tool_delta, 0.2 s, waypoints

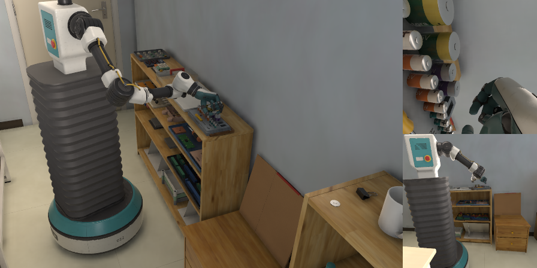R 86 780 1517, 34 67 -67, 92 -7 39, 7, tips 18 31 107, 18 63 108, 6 43 74, -10 40 66, -22 39 59. Base. Camera 1723, 1 50 86, 100 -3 0

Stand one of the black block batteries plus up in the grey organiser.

R507503489500500500501t500500500i500500500m500500500r500501501l500500499 B500500500
